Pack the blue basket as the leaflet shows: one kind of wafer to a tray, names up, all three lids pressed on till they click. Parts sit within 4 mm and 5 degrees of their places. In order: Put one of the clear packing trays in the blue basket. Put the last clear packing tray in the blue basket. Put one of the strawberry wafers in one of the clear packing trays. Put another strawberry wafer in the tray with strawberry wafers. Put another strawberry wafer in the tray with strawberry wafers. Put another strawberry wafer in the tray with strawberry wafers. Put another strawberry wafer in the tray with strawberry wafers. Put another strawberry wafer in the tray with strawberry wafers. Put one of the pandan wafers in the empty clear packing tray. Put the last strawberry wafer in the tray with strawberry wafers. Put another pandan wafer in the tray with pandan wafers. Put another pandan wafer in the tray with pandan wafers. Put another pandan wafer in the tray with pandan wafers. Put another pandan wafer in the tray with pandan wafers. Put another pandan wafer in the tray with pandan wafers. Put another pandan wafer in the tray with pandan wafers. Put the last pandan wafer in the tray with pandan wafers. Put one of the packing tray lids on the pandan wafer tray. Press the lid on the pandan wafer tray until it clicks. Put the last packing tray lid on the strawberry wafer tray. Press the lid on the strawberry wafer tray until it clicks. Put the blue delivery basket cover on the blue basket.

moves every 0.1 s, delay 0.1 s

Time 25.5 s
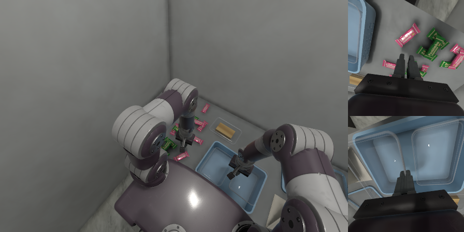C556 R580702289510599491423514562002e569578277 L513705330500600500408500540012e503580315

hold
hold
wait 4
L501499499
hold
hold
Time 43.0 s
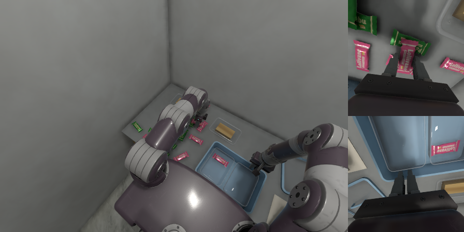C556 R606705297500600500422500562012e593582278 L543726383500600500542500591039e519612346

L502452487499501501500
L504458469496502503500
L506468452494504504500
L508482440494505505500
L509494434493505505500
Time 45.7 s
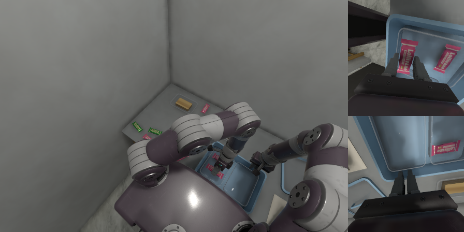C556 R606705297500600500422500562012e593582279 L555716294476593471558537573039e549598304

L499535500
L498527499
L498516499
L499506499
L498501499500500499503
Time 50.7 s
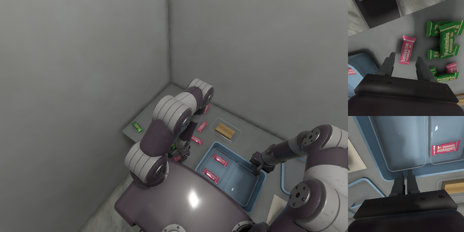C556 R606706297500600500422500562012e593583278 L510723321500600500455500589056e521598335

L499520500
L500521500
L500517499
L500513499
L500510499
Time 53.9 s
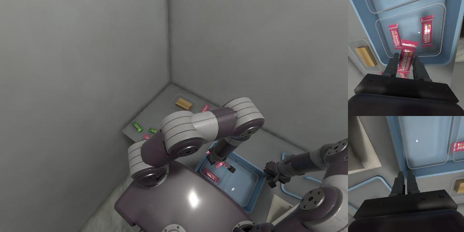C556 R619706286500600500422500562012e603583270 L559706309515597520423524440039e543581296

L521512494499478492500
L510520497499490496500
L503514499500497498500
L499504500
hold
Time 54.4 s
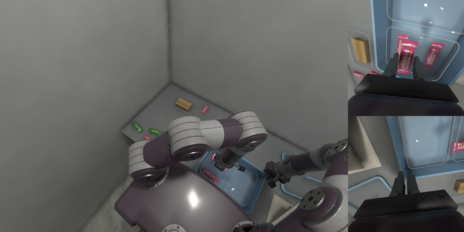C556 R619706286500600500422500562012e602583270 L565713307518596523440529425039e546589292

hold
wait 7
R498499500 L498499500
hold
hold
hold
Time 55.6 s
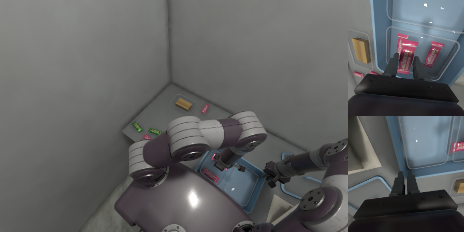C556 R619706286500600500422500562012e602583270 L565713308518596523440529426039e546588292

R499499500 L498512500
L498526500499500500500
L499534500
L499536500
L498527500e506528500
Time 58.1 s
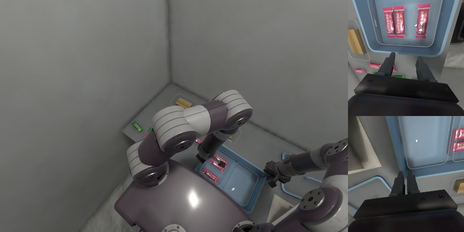C556 R619705286500600500422500562012e602582269 L532705317513598515422520441056e532579309

L436500529498504504500
Re499500500 L436500529497502504500e449502557
L436500529497500504500
L436500528497498504500
L435500526497498504500
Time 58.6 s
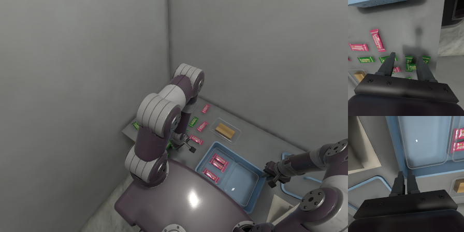C556 R619706285500600500422500562012e603583269 L499706332508599508420512441056e501580337

L436499526497498504500
L436499526497497505500
L436499526497495505500
L437501526496489504500
L440506526496484504500
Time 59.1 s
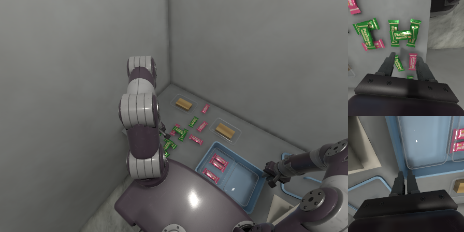C556 R619706286500600500422500562012e603583269 L465707347503600502428503431056e466579343

L456519519497487503500
L473530513499492502500
L487532508
L495529503
L499516500
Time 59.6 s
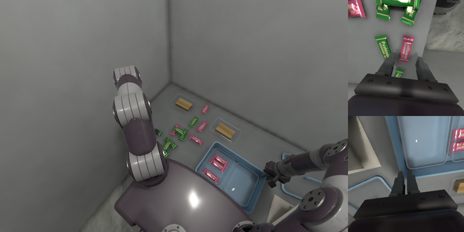C556 R620706285500600500422500562012e603583269 L455722351501600500435500424056e456594345

L500504499
Le505502489
Le504502490
L500499499e503501493
Le502501495
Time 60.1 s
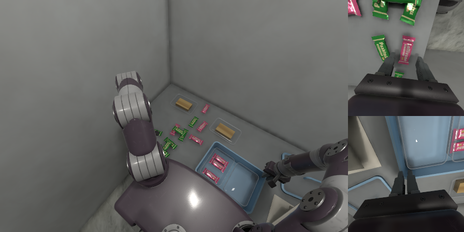C556 R620706286500600500422500562012e603583269 L455722351500600500435500424056e457596344

Le502501495
Le502501495
Le502501495
Le502501495
Le503501495
Re501500500 L501500499e503501494
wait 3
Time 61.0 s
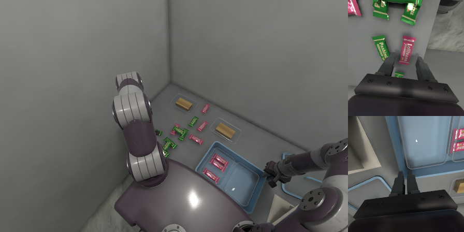C556 R619705286500600500422500562012e603582269 L455722351500600500435500424056e458595342

hold
L500509498
L500519498500501500500
L500521499
L500517500
Re501500500 L500513499e502515495
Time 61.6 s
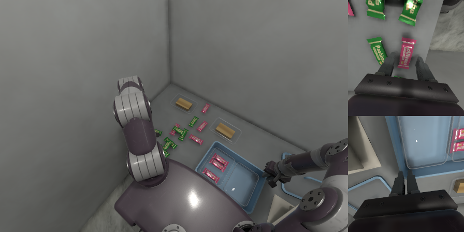C556 R620705285500600500422500562012e603582269 L455730351500600500434500425056e457603343

L500510499
L500505499
hold
hold
L500499499500500500481
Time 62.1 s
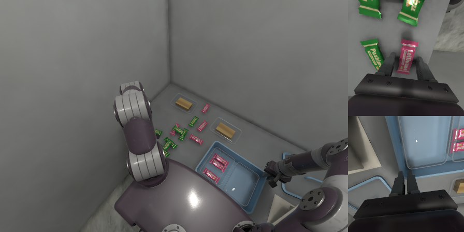C556 R619704286500600500422500562012e603581269 L455733351500600500434500425056e458606342

hold
hold
hold
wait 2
L500486499e504488493
L500472499
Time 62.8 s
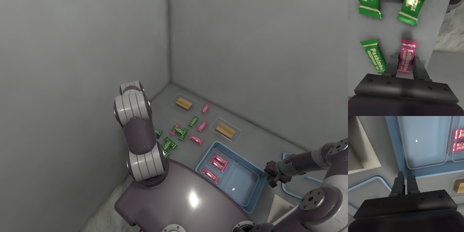C556 R620705285500600500422500562012e603582269 L455729351500600500434500424039e458605341

L501460498497501499500
L505452495494503498500
L514451491493511498500
L524457486492520497500
L534472480492528497500
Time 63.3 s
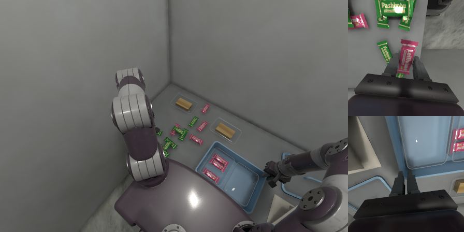C556 R620705286500600500422500562012e603582270 L463706347502599489420495441039e464583337

L541488477493535496500
L544496476494537496500
L545499475494538496500
L544500476495538496500
L544499476496538497500
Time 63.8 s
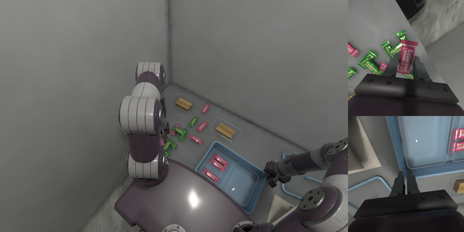C556 R619705286500600500422500562012e603582269 L484705335497598480400497500039e484580336

L544499476496538497500
L543499476496538497500
L542500477497537497500
L543500477498537496500
L544499478498538496500
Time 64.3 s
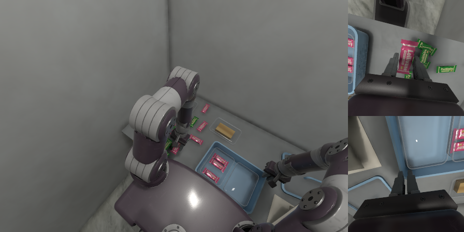C556 R619705286500600500422500562012e603582269 L507705324486597481425502566039e510580326

L544499478498538496500
L544500478499537495500
L544500479499538494500
L545499479498538493500
L545499479498537493500
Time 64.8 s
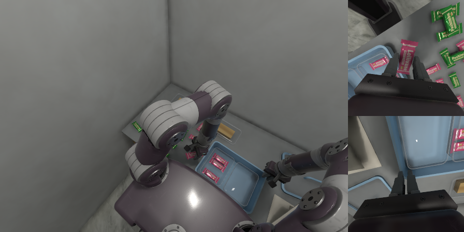C556 R619705286500600500422500562012e603582270 L532705313483598491487507599039e528580310

L545500478499537493500
L546500478499538492500
L545502478499538492500
L541505480500534492500
L528513487501523492500
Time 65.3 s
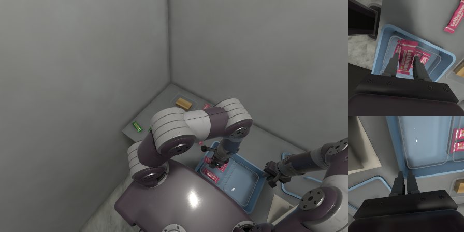C556 R619705286500600500422500562012e602582270 L558707301494600499558504582039e537583296

L515520494501511492500
L505515498500504494500
hold
hold
hold
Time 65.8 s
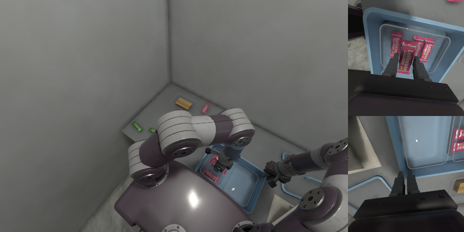C556 R619705286500600500422500562012e603582270 L560712300500600500563500578039e539588295

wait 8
L498499500
hold
hold
L499500500
L499501500
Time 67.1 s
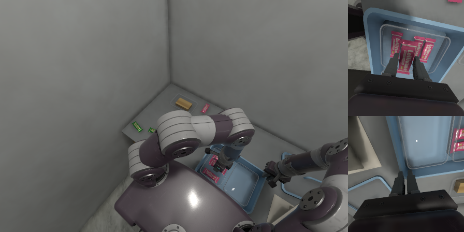C556 R619705286500600500422500562012e603582270 L560712300500600500563500578039e539588295

L498510501
L497521502
L497529501
L498532500
L498524500
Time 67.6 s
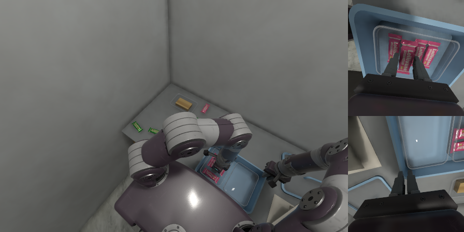C556 R619705286500600500422500562012e602582270 L559726301499600499563501578039e541600296

L499513500
L499508499
L499506499
L499503500
L499501500501500500503
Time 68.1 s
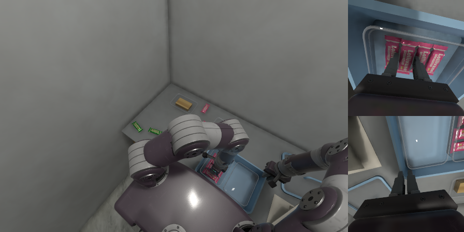C556 R619705286500600500422500562012e603582270 L559729301500600500563500578039e543604297

hold
hold
hold
hold
hold
L499492500
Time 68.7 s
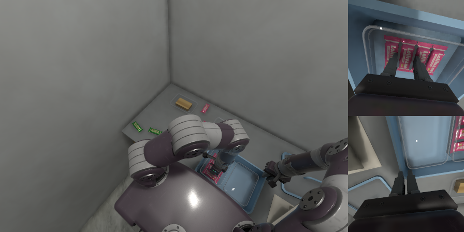C556 R619705286500600500422500562012e603582270 L559729301499600500563500578042e543604296

L499483500
L499486500
hold
hold
hold
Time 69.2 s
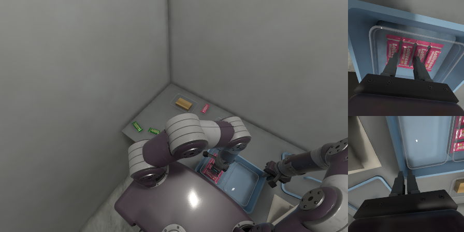C556 R619705286500600500422500562012e603582270 L559725301500600500563500578042e542600296

L499499500500500500471
hold
hold
hold
L500499501
L505499508
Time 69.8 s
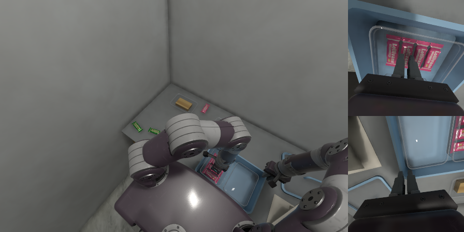C556 R619705286500600500422500562012e603582270 L559725301499600500563500578013e542600296

L511499515
L514500519
L515499521
L516499521
L515500520
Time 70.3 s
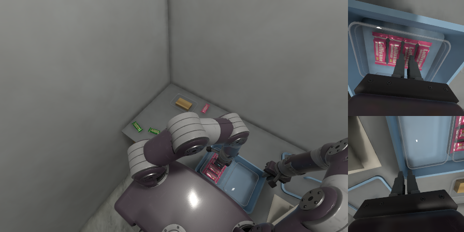C556 R619705286500600500422500562012e603582270 L567725311499600500563500578013e543603302

L511505515
L507510510
L503507505
L501501502500499499500
L499499500
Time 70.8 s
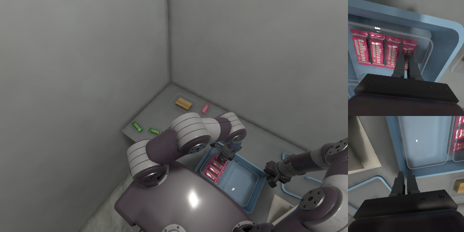C556 R619705286500600500422500562012e602582270 L571728316499600500562500578013e543608305

hold
hold
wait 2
L499500500
L500502500
hold
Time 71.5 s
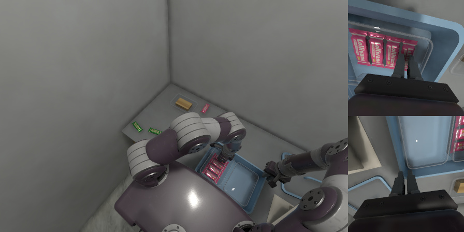C556 R619705286500600500422500562012e603582270 L571729316500600500562500579013e543608305

hold
L499500499
hold
L499500500
hold
L498500500
hold
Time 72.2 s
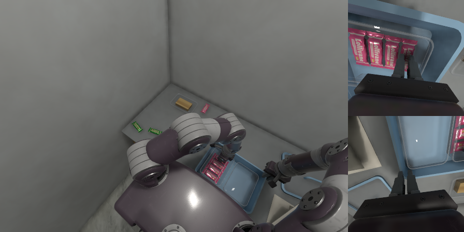C556 R619705286500600500422500562012e602582270 L571729316500600500562500579013e543609305

hold
L499500500
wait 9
L499500499
L500500500
L501500500500501500500
L501500500
hold
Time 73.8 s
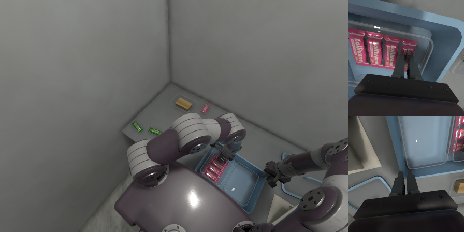C556 R619705286500600500422500562012e603582270 L572729316499600500563501578013e544609305

L500499500
L499497500
L499493500
L499489500
L499482499
L499477499
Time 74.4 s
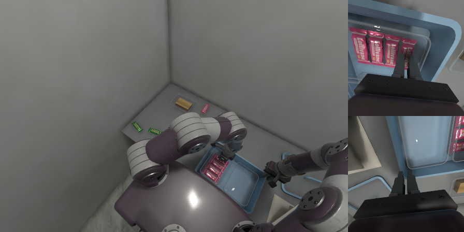C556 R619705286500600500422500562012e602582270 L572723316500600500563500578013e543605305

L499484500
hold
hold
hold
hold
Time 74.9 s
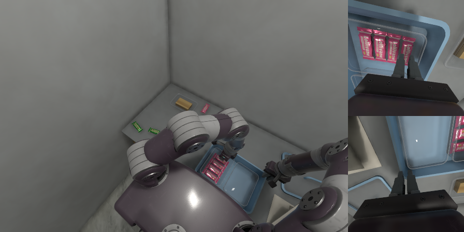C556 R619705286500600500422500562012e602582270 L572721316500600500563500578013e543601305

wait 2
L499485500
L498471503500498500500
L493465514500490500500
L488465528500480500540
L483477542500470500540
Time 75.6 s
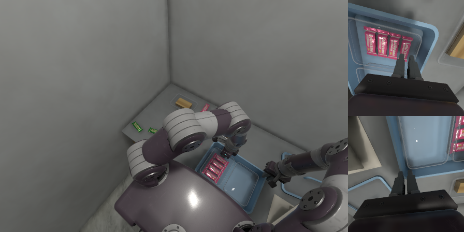C556 R619705286500600500422500562012e602582270 L571709321500600500554500584013e538589308

L480491553500463500538
L479498557500461500500
L478500557500461500500
L478500556500460501500
L478500556500460501500
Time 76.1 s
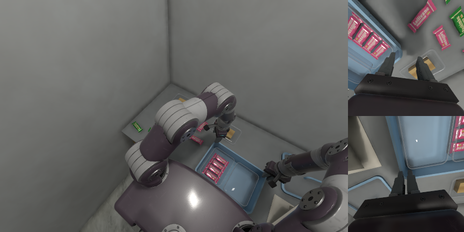C556 R619705285500600500422500562012e603582269 L561705349500600499487501599056e529591325

L478502557501461500500
L479506554501462500500
L483519542501470500500
L489532529501480500500
L494534515501489500500
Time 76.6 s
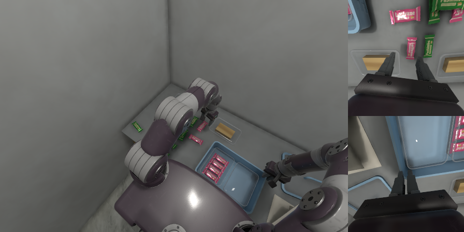C556 R619705285500600500422500562012e603582269 L551713377500600499428501569056e522605339

L497530505
L499518500
hold
hold
hold
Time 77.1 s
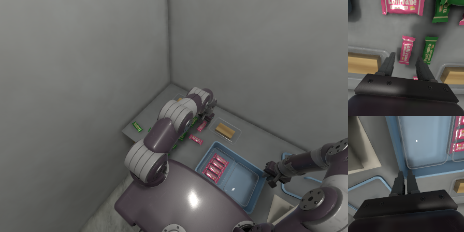C556 R619705285500600500422500562012e603582269 L550721378500600500426500567056e522613340

hold
L499510499500500500495
L499520499
L500521500
L500518500
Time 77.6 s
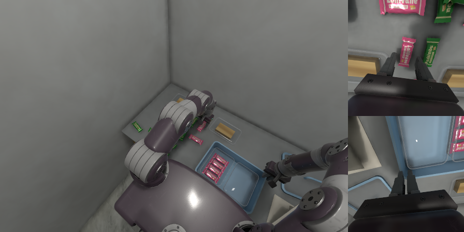C556 R619705285500600500422500562012e603582269 L550728378500600499426500567051e522620340

L499514499
L499510499
L499505500
hold
hold
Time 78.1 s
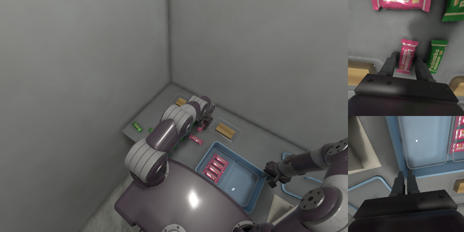C556 R619705285500600500422500562012e603582269 L550733378500600500426500567051e522626340

L499499499501500500486
hold
hold
hold
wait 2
L500487499
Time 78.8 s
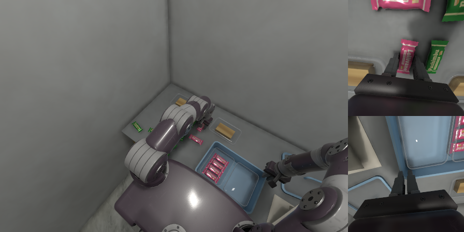C556 R619705285500600500422500562012e603582269 L550733378500600500426500567039e522625339

L500474499
L499462498499501500500
L500453496500503500500
L503451488501510499500
L506457476502518499500
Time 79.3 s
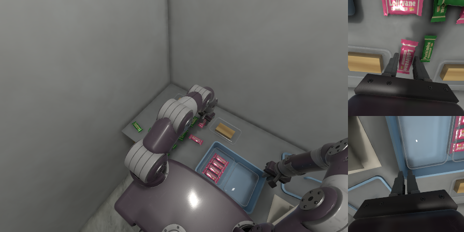C556 R619705285500600500422500562012e603582269 L551711375502600502433499575039e522604338

L511471462504525498500
L515484451505530498500
L516493447506531499500
L516498446507532499500
L516499447507533499500
